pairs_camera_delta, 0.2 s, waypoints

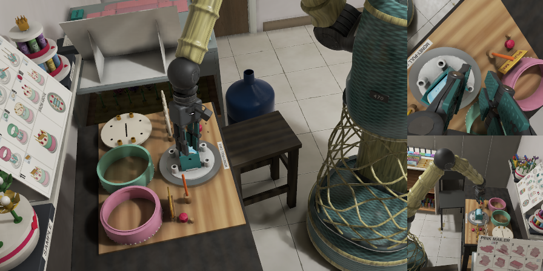R -47 27 1335, 3 84 55, -78 36 -52, 26. Camera 1104, -11 -71 -69

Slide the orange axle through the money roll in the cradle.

position x=+5 y=+19 z=-20 rotation rx=+8.3 ry=-11.2 rz=+0.1
